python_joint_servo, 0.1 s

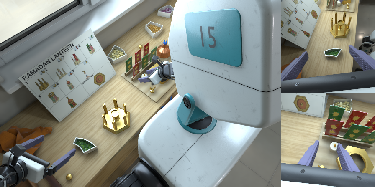R joints 17 50 -40 133 -161 78 50, 457 -206 95, 64 8 -77, 13 -99 1, 57. L joints -1 56 29 115 -80 98 -44, 384 330 243, 28 -61 -74, -91 -41 0, 128. Torso joints 386. Base. Camera 18 248 978, 37 -35 -86, -69 -72 0
right.servo_j([0.297, 0.874, -0.707, 2.326, -2.803, 1.359, 0.878])
right.gripper.move(0.057)
left.servo_j([-0.019, 0.985, 0.504, 2.014, -1.389, 1.712, -0.761])
left.gripper.move(0.128)
torso.move(0.386)
base.move(0.000, 0.000, 0.000)

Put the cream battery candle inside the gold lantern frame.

right.servo_j([0.277, 1.017, -0.658, 2.308, -2.632, 1.167, 0.749])
left.servo_j([-0.019, 0.985, 0.504, 2.013, -1.389, 1.712, -0.762])
